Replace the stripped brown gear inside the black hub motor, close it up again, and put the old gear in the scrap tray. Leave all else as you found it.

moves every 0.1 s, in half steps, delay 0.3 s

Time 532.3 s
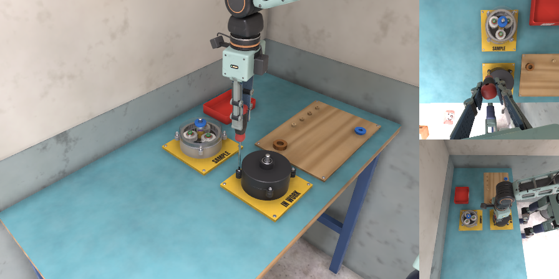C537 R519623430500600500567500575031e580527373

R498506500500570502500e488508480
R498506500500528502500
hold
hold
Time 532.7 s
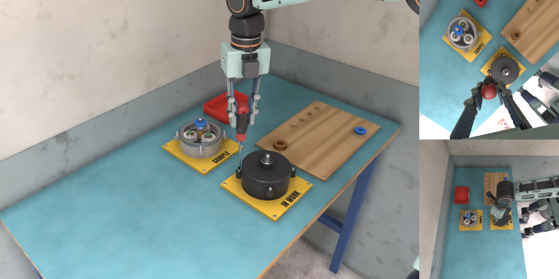C537 R520623431500600500600500506031e577529369

R498506498500538502500
R500506498500574502500
R500506498500588502500
R498506498500582500500
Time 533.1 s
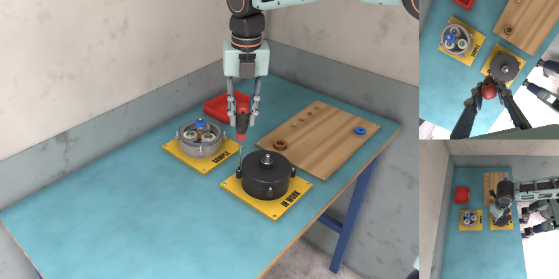C537 R520623431500600499600500499031e576529368

R498506498500554500500
hold
hold
hold
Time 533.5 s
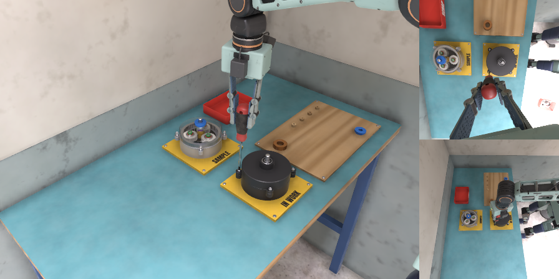C537 R520623430501600500584499446031e574531365

R498504500
R498498500
R498484500e502498494
R500464500e508494494
R500432500
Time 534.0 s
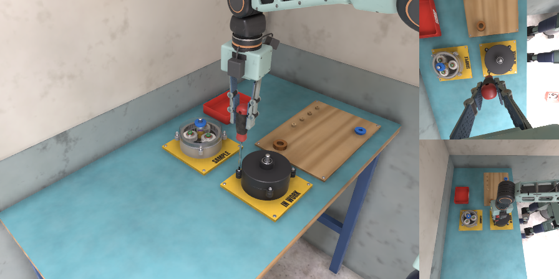C537 R520623430501600500582500443031e574531365

R502400500
R508416496
R500466500
R496486500
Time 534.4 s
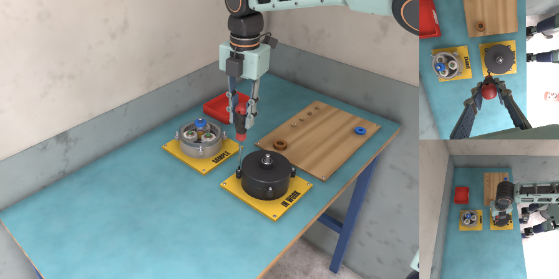C537 R519614430500600500581500441031e577529364

hold
hold
hold
hold
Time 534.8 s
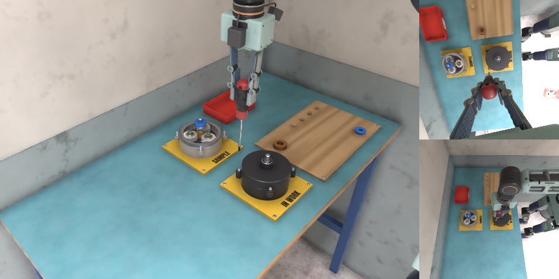C537 R519606430500600500581500441031e578528365

hold
B501502500
B504505500
B508511500
B512517500
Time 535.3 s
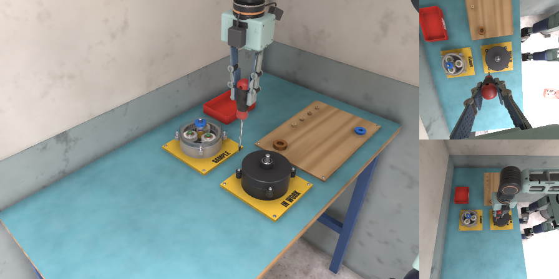C537 R520606430500600500581500441031e578528365

B516522501
B520526501
B522529501
R500500500 B524532500
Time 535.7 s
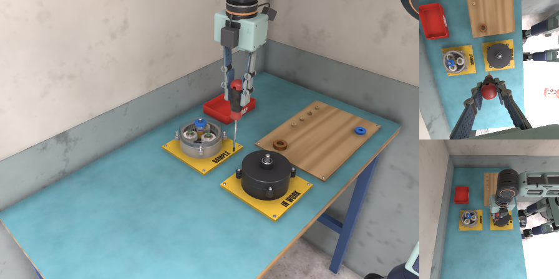C537 R513606429500600500581500441031e570528363

B525535500
B526536501
B527537501
B526535501
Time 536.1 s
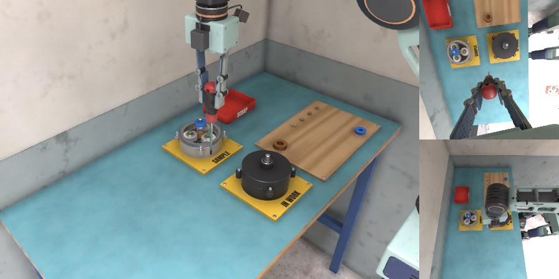C537 R496606426500600500581500441031e553528360

B525534500
B523531500
B521528501
B517523501
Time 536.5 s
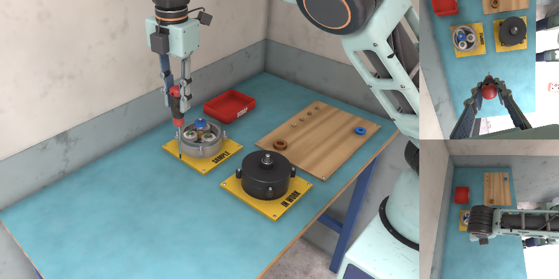C537 R477607423500600500581500441031e534528357

B513519500
B510514500
B506508500
hold
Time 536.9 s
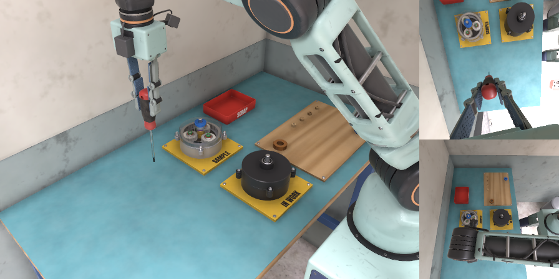C537 R463607420500600500581500442031e521528355

hold
hold
hold
hold
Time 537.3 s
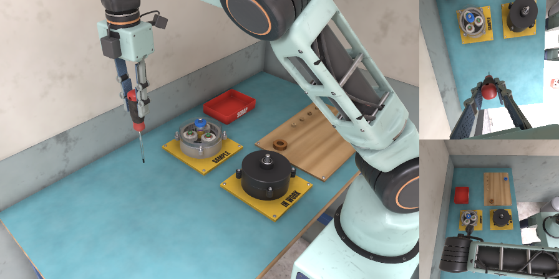C537 R459607419500600500581500441031e518528354

R490504506496500502500
R476508512492500506500
R456520524486502510500
R440530531482502514500
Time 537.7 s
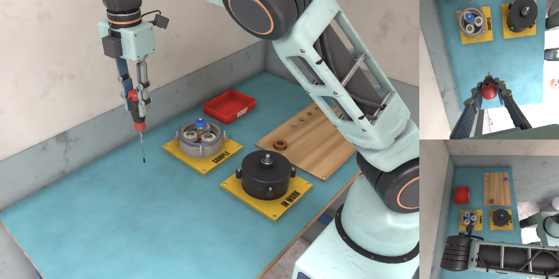C537 R459607420499600499581500441031e518528355

R428544537478502518500
R428550537478502520500
R430558535480504518500
R430566533480504518500
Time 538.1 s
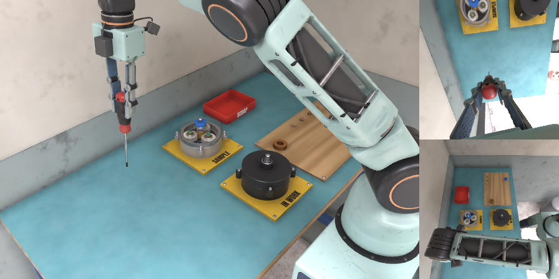C537 R447613426490599486580499440031e510537369

R432572531480502518500
R440572529482502516500
R456568520488502512500
R474560512492502508500
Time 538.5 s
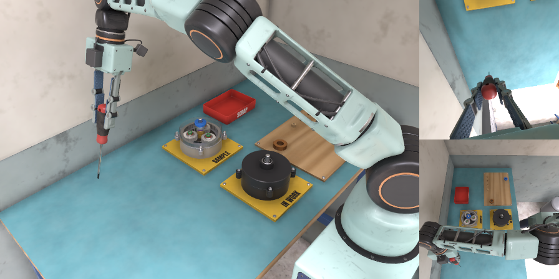C537 R432627433478593471579499439031e504552386

R492546510500500502500
R506538514504500498500
R516532520508500494500e492512492
R522532528512500492500
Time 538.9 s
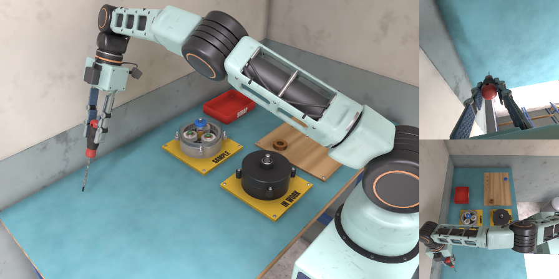C537 R426640437473590466579500438031e503564395

R524538534516500488500
R522544532516500486500
R522546528516500486500
R520546524516500486500
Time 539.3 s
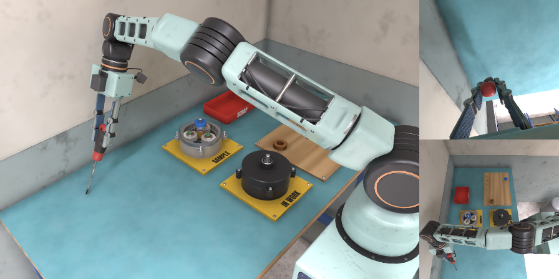C537 R430646442477593472579501438032e501566395

R518546522516500488500
R516548522516500488500
R514548518516500488500
R512548516516500488500
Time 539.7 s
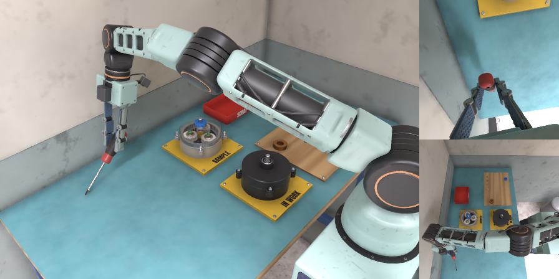C537 R435656448486597482579500438032e499570393

R510550512514500488500
R508548510514500490500
R504542506512500492500
R502532504510500492500
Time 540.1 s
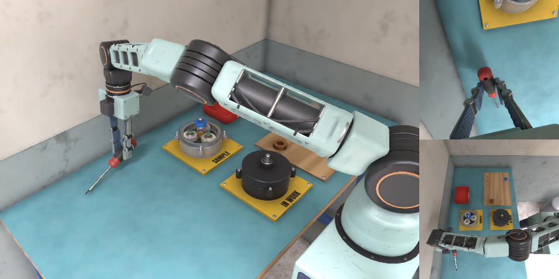C537 R438666451494600492579500438031e496575391

R502524502508500494500
R502516502
hold
hold
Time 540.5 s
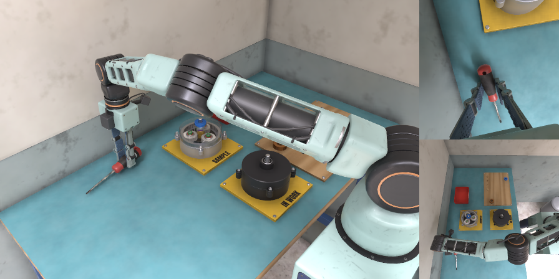C537 R438674452499600499579500438031e494579388

hold
R500500500502500498500
hold
R500502500502500498525
hold
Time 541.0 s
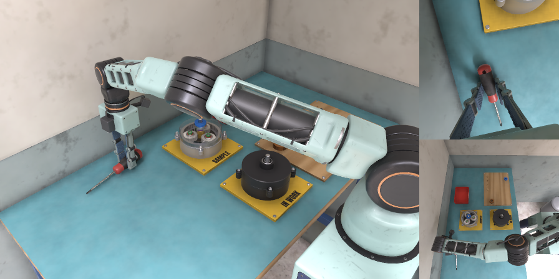C537 R439674452499600500579501438031e494579388

hold
hold
hold
hold
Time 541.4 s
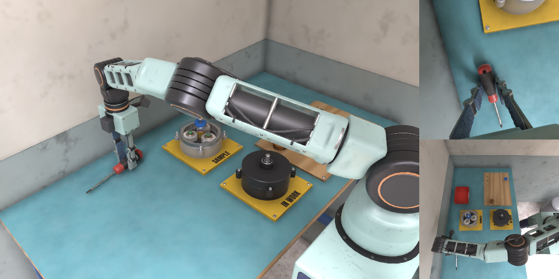C537 R439675452500600500579500438043e494580388

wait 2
R500488500
R500476500
R506456502e500480496
R516446504500496500492e504466488
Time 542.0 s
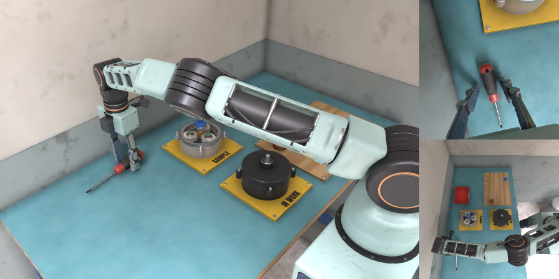C537 R439674452500600500579500438056e494579388

R540442508500490500500e508448482
R564446511500486500500e514434482
R584454517500482500500
R598458519500478498500
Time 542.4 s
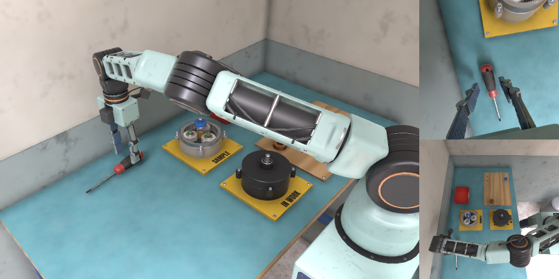C537 R441665453500600501580501440053e495572385

R602460519498476498500
R600462521500476498500
R602462523500476498500
R600464519500478498500e534452504
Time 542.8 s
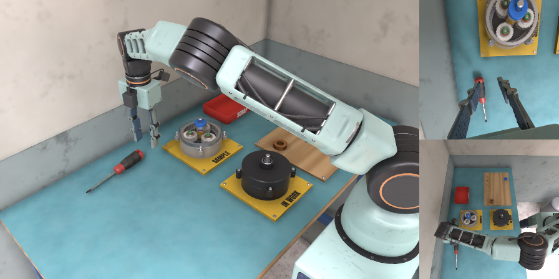C537 R460655456499600501588501452048e501555382

R602472521500478498500e534456506
R602482521500476498500e536460512
R606492523500476498500e538466518
R610500523500476498500
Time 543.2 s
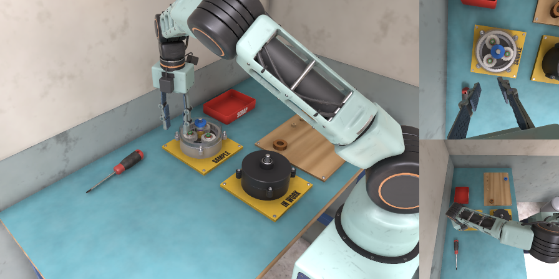C537 R482647461499600500595501468048e509543383

R608506523500476498500
R608508523500474498500
R606512521500474498500
R606514521500476498500
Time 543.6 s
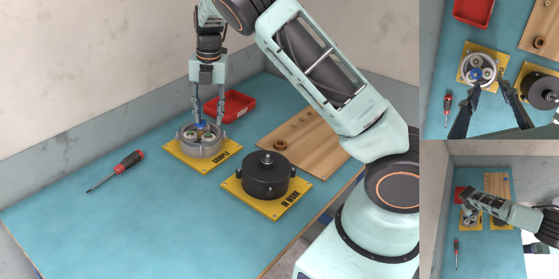C537 R505645466499600500599501486048e519536388

R606516521500476498500e536492536
R608516523500476500500e538496538
R606516523500476500500
R610516521500476498500
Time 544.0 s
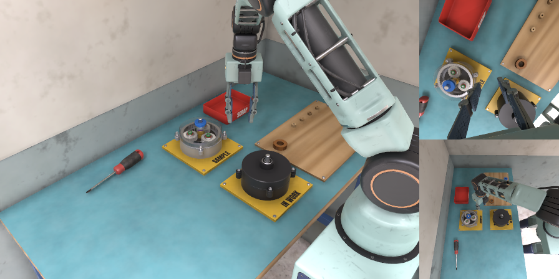C537 R528648470500600500600500505048e528533395

R604514521502476498500
R606516521502474498500
R608516521500474500500
R608516523500476500500
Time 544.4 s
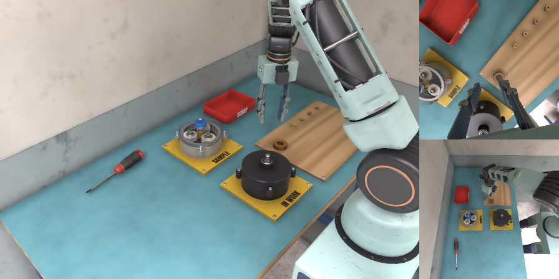C537 R551651475500600500597500523048e538533404

R608518523500476498500e548516544
R604518521502476498500e548518542
R606520521502476498500e556520541
R608522523502476500500e562524543
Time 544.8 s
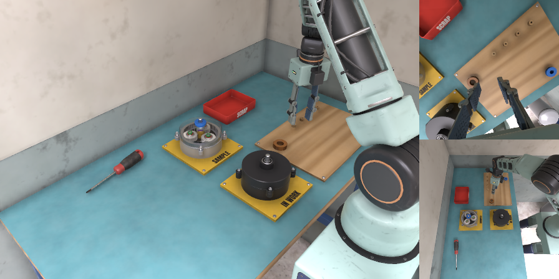C537 R575655480499600500591501541048e549535414

R606524523500476500500
R606526521500476498500
R600526519502476498500
R590524517502480500500
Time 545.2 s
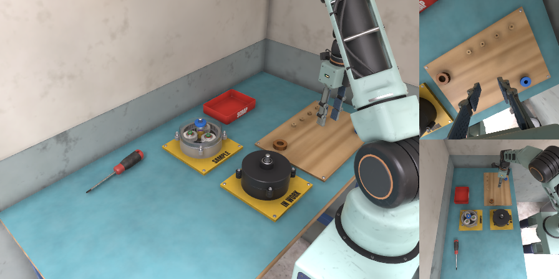C537 R598660484499600500582501557048e563540423

R568520513502486500500
R540514510502490498500
R516506504
hold
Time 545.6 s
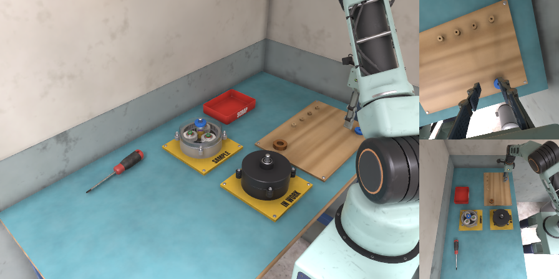C537 R619665488499600500572501569048e576547430

hold
hold
hold
hold
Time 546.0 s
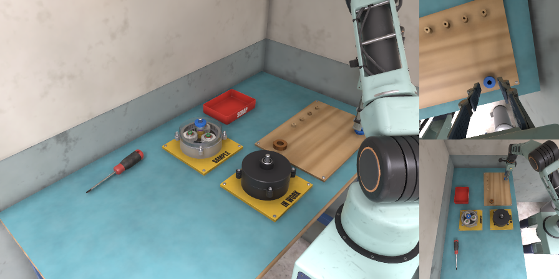C537 R622667489500600500569500572048e577548430

hold
R502506500
R502512500
R502518500
R502522498
R504520498
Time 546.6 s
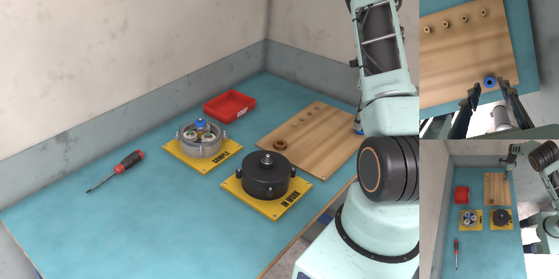C537 R622667489500600500570500572048e578548430

R502512500
hold
hold
R500500500500500500460
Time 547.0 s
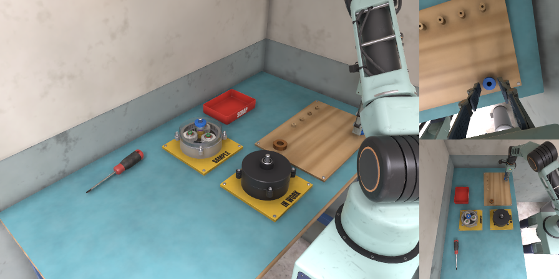C537 R623671489500600500570500572048e578550432

R500500500500500500460
R500500500500500500460
R500500500500500500464
hold
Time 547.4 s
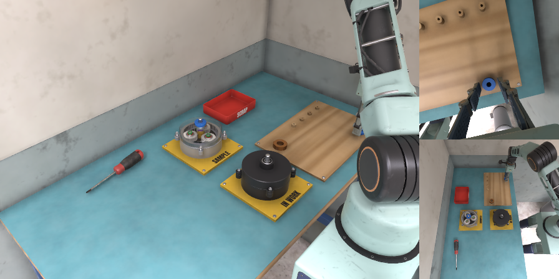C537 R623672489500600500570500572040e578550432

hold
hold
hold
R500494500
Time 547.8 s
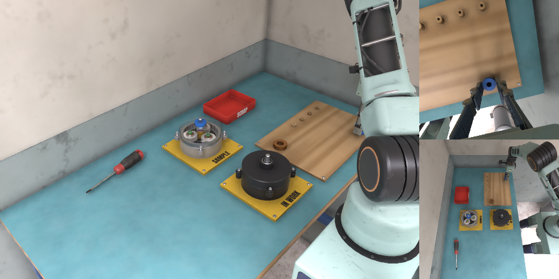C537 R623672489500600500570500572035e578550432

R498484498
R490468494
R480456486
R460454472498500500500e466458470
R440456459e454450460
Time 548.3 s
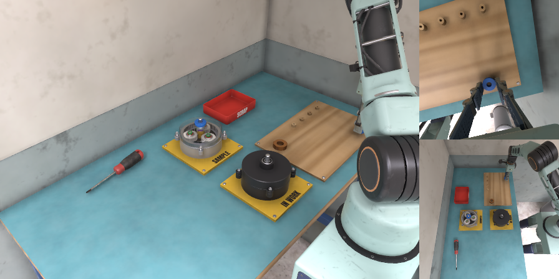C537 R622668488500600501570499572035e577548430

R424462449e450446450
R419468443e451448444
R415470441e453448440
R417468443e459452438
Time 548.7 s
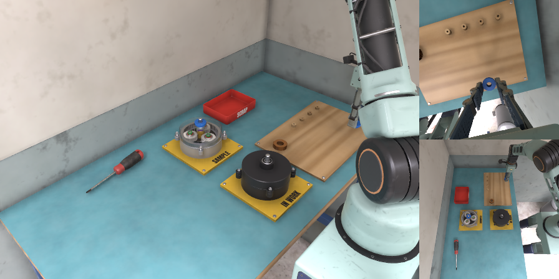C537 R610659480500600501570499572035e569537421

R415468443498500502500e463454434
R417472441e467460432
R417474441
R415476441
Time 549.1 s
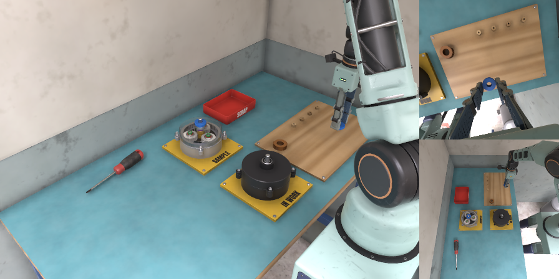C537 R592652468500600501570499572035e559526407

R413478441
R413482441
R413484441
R415486443
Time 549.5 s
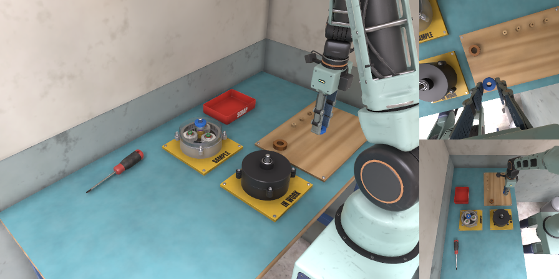C537 R573646455500600501570499572035e555518391

R413488441
R415492441
R417498443498500502500e498490460
R428502449
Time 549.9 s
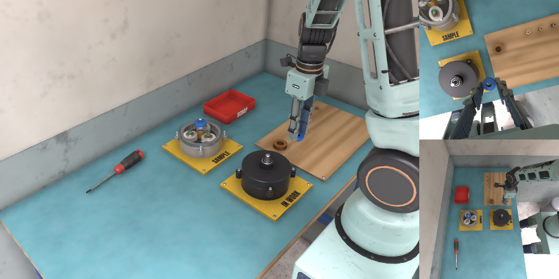C537 R555643442501600501570499572035e555513377

R448506462
R470506480
R486504492
hold
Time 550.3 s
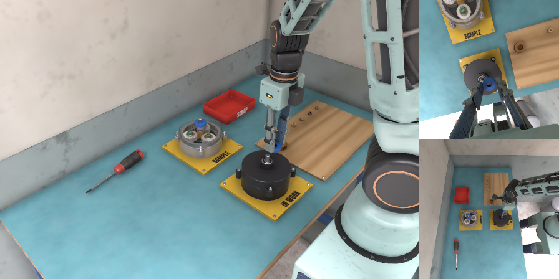C537 R540643431501600501570499572035e555511370

hold
hold
hold
hold
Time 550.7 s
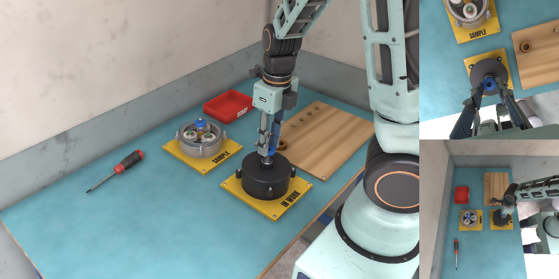C537 R538644430500600500570500572035e554511370

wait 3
R500502498
R500506498
R500510500
R500514500
R500516500
R500516500
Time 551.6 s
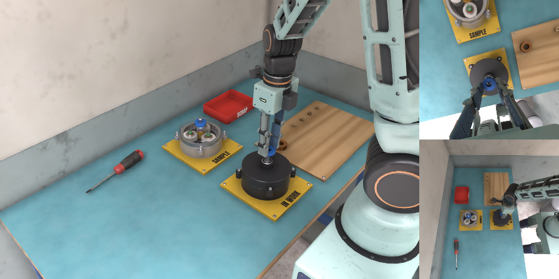C537 R538645430500600500570500572035e553511371

R500518500
R500516502
R500512502
R500508500
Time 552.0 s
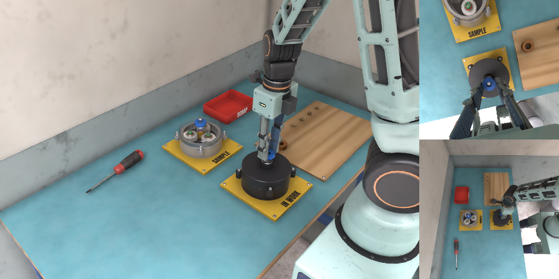C537 R538648430500600500570500572035e551513373

hold
hold
R500504500500500500510
hold
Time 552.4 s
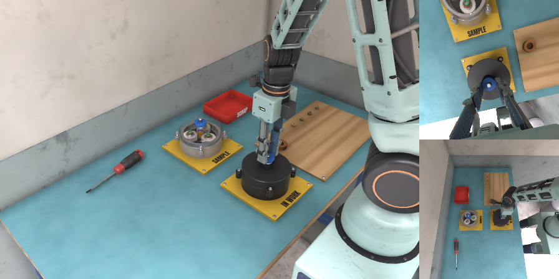C537 R538650430500600500570500572035e550513374

hold
hold
hold
hold
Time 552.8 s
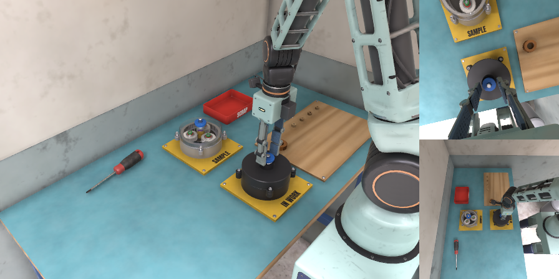C537 R538651430500600500569500572045e549513374

R500494500
R500488500
R500486498
R500488498
hold
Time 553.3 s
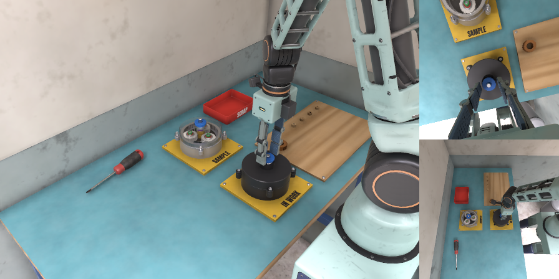C537 R538649430500600500570500572045e550513373

R500498500
R500500500500500500473
hold
hold
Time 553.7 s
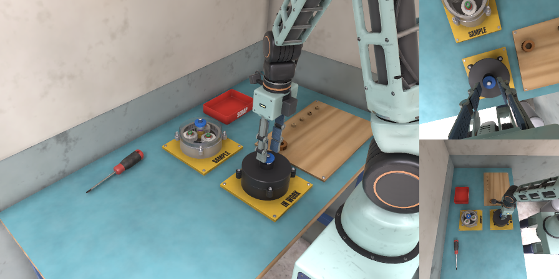C537 R538648430500600500570500572045e552512372

hold
hold
hold
hold
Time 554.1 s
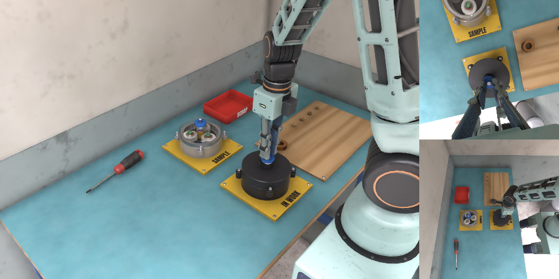C537 R538648430500600500570500572018e552512372

R500502500
R500506500
R500512500
R500518500
R500522500
R500528500
R500532500
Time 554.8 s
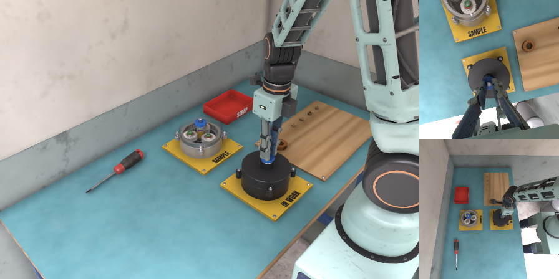C537 R538649430500600500570500572018e550513373

R500540500
R500546500
R498504506
hold
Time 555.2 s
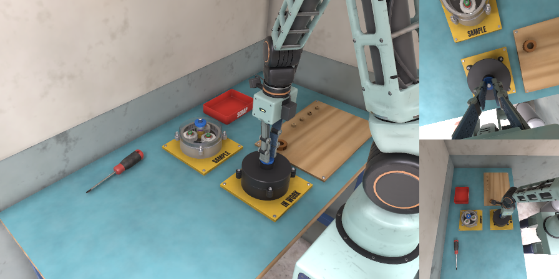C537 R538650430499600501570500572018e549513375

R498504504
hold
hold
hold
